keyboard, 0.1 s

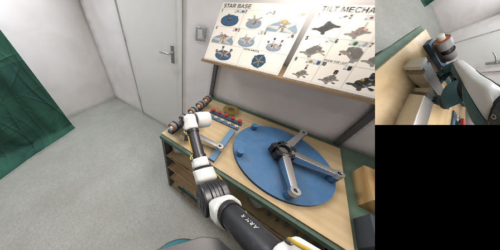R 36 565 582, 26 90 36, -81 -1 59, 27, tips 12 25 124, 24 68 126, 7 67 126, -10 40 66, -21 39 59. Base. Head -13 35. Camera 608, 2 67 74, 100 -3 0

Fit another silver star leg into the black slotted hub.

> x17 thumb 1 9 -4 index 0 -5 -1 middle 0 -4 -1 little 1 0 0
